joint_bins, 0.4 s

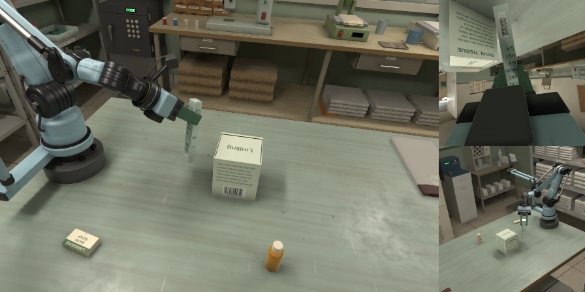R joints 15 -26 121 47 66 106, 319 61 1030, 57 53 -63, -72 69 -8, 27. Camera 469 -513 1386, -10 79 -60, 99 17 5

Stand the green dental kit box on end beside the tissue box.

179 193 211 174 156 105 56
